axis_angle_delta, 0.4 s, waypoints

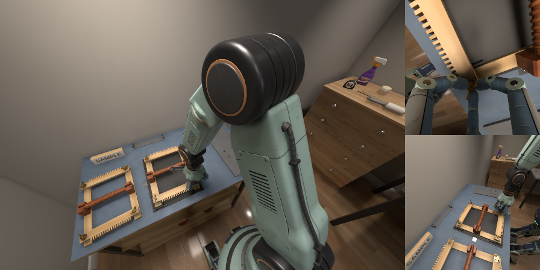R 328 85 50, 0 0 -100, 60 -80 0, 13, tips 0 -17 132, 11 6 132, -12 8 132. Base. Camera 44 177 710, 61 -28 -74, -42 -91 0

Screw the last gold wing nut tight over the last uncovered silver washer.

position: 0.0 0.0 0.6; rotation: 0.01 0.00 1.00 33.4; gripper: 7.5; thumb: 0.0 -2.6 1.3; index: 3.2 1.9 1.3; middle: -2.6 1.4 1.3
base: 0.0 0.0 0.0
